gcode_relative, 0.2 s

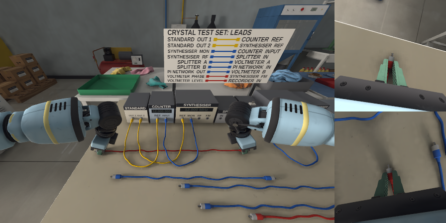R 533 -327 15, 0 -43 -90, -100 0 0, 13. L 530 282 15, -1 43 -90, 100 3 0, 13. Base. Head 0 37. Camera 224 0 446, 80 0 -60, 0 -100 0

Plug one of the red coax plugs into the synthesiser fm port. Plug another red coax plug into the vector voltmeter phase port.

T1 G91 G1 X-0.1 Y0.4 Z1.0 A0.0 B0.0 C0.0 S0.0
T2 G91 G1 X0.5 Y-0.1 Z1.3 A0.0 B0.0 C0.0 S0.0
